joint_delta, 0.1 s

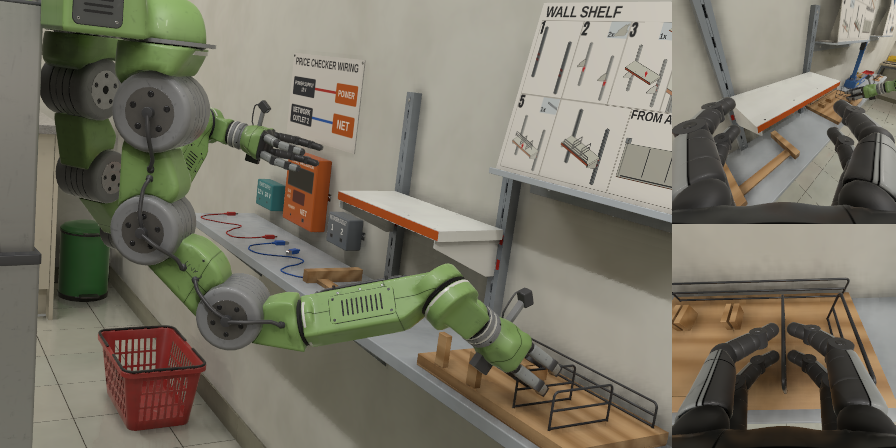R joints 40 0 37 72 53 -74 73, 619 -493 71, 83 -7 -56, -9 -100 0, 8, tips 19 -13 146, 18 12 147, -18 11 147, -18 -14 146. L joints 30 13 18 109 111 -109 87, 574 197 310, 65 -75 -16, -76 -65 0, 110, tips 18 63 147, 18 -62 147, -18 -63 147, -18 63 147. Torso joints 641. Base. Camera -355 -1300 523, 55 81 -20, 83 -54 11

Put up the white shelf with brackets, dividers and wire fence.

R499502497498497505498492t500504501i500494500m500495500r500505500 L500500500500500500500501t500500500i500500500m500500500r500500500 B500500500
